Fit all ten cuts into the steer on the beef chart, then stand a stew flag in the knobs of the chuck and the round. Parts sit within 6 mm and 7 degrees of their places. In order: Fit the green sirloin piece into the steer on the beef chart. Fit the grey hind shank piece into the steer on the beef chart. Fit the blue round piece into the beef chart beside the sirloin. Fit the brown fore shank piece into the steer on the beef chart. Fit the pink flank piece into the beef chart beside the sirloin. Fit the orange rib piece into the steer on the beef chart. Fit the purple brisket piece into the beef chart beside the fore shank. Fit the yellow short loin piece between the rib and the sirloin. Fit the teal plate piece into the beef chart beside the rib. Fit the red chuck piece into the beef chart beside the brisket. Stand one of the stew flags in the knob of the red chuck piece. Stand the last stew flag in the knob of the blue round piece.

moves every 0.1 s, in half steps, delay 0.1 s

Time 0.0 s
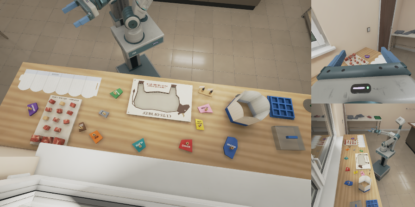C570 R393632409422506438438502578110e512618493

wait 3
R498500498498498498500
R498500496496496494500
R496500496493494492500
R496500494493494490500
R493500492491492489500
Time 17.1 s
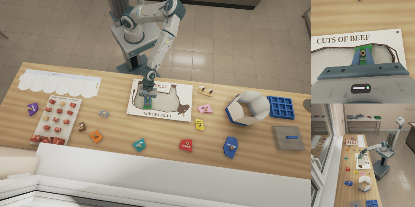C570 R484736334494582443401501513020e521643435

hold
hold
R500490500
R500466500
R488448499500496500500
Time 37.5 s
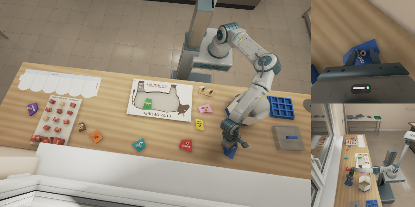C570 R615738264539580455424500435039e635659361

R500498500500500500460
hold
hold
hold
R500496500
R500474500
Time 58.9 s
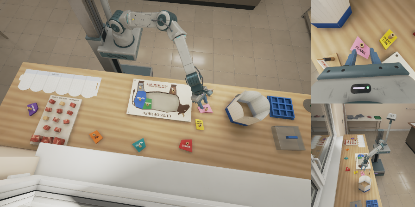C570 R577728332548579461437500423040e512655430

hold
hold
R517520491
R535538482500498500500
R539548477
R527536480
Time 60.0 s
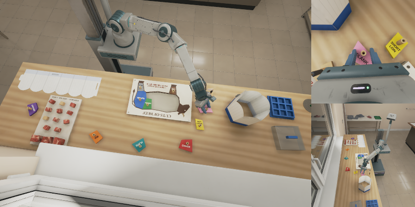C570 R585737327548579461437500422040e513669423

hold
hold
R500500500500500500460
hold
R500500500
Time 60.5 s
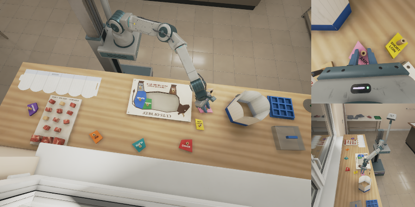C570 R585737327548579461437500422014e513669423

hold
R500486500
R500462500
R488440503500502500500
R464434508500504500500
R435446514500508500500
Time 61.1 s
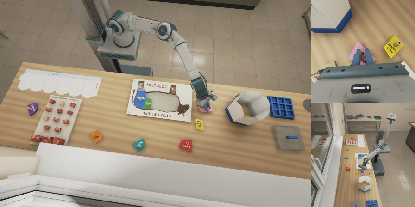C570 R582728328548579461436500423014e512662426

R411466522500508500500
R398486527500508502500
R394496527500508502500
R394500529500508500500
R392500527500510500500
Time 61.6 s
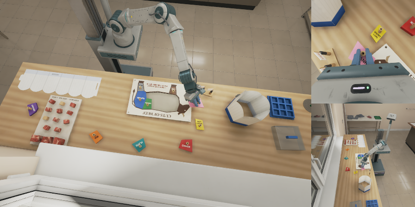C570 R560723333545579457431500427014e505641435

R392500527502510500500
R391500525502508502500
R393500525500508500500
R394500527500508500500
R392500527500510500500
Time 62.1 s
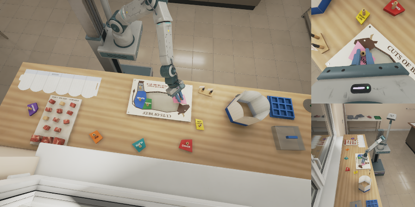C570 R531724341541578454425500433014e492625437

R394500527500508500500
R393498525500508500500
R393498525502508500500e463470511
R401500525502508502500
R415504522500508502500
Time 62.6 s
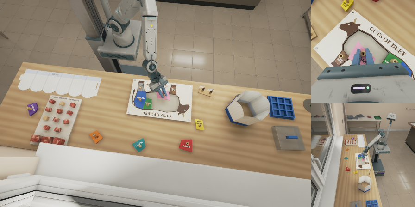C570 R504724347538579451421500439014e482617439

R435506516
R455510511
R474510506500502500500
R490508503
R498502500
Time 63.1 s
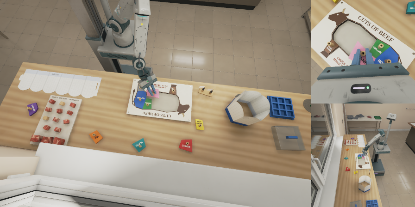C570 R493726350536579450419500441014e479615439

hold
hold
hold
R498520498
R498540496
R498544496
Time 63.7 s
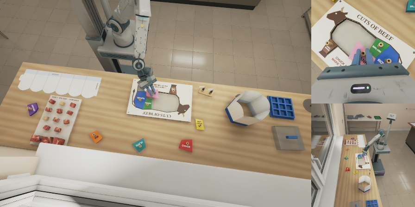C570 R493729349536579450419500441014e482618437

R500532500
R498522502
R500520500
R500516500
R500510500
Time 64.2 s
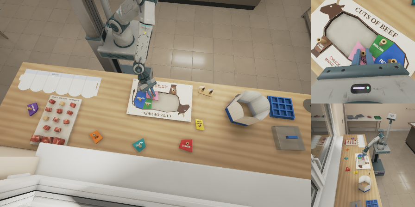C570 R493736349536579450419500441014e486623434

hold
hold
R500500500
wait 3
R500500500500500500526
hold
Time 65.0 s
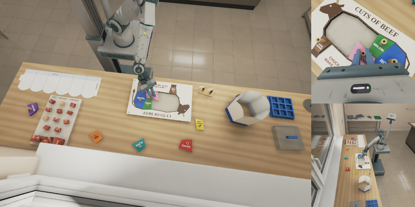C570 R493736349536579450419500441014e487623434

hold
hold
R500498500
R500480500
R498454500
R481448487500510500500
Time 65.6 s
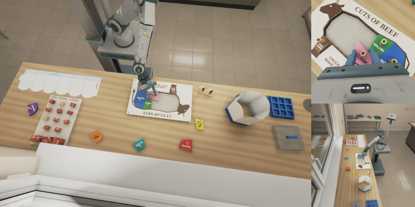C570 R493732349536579450419500441040e484620436

R460462469500524500500
R441484452500534500500
R432494444500538500500
R426500445500540500500
R426500443500542500500
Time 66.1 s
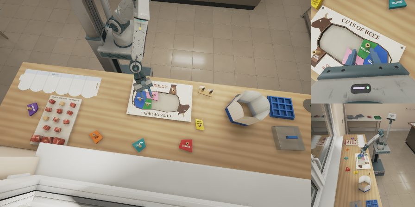C570 R479727338522579442406500465040e479618433

R426500445500542500500
R426500445500540502500
R426500445500540502500
R426500447500540502500
R426500447500540500500
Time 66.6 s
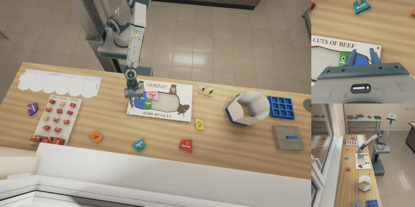C570 R462727326502579439400500496040e475621424

R426500447500542500500
R424500447500542500500
R426500449500542502500
R424498449498542500500
R424496449498542500500
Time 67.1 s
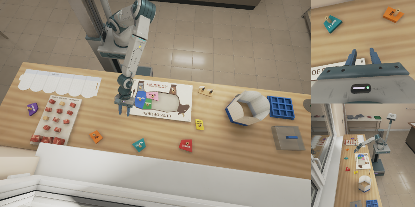C570 R442727311479579443406500534040e487638415

R426498449498542500500
R426498449500542502500
R426498449500542502500
R425498451498542500500
R427498451498542500500
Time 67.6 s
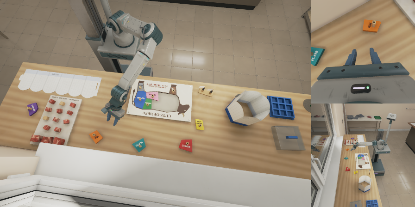C570 R423727299460579453424500565040e490661401

R429500451498540500500
R437500456500536502500
R445500464498530500500
R460500473498522500500
R471500482498516500500
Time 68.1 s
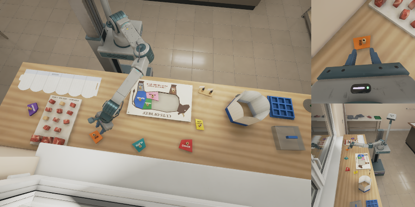C570 R408727289449579466445500584040e477676388

R485500489500510500500
R494500496
R498500500
hold
hold
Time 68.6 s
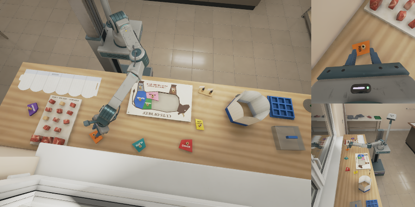C570 R406727287447579469449500586040e474678386

hold
R487526493
R475550486
R469558482500500502500
R475540484
